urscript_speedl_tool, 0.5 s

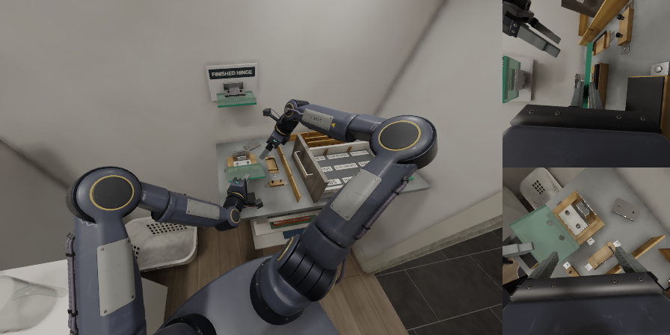R 72 496 564, -38 91 18, 42 0 91, 110. L -18 560 441, 27 26 93, 5 96 -28, 10. Base. Head -29 48. Camera 655, 0 74 67, 100 0 0

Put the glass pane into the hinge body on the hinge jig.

speedl(in_tool([0.000, 0.000, 0.000, 0.00, 0.00, 0.00]), a=5) # right
rq_move(0) # right
speedl(in_tool([-0.040, -0.023, 0.086, 0.00, 0.00, 0.00]), a=5) # left
rq_move(255) # left
set_base([0.000, 0.000, 0.000])
set_head([0.00, 0.00])
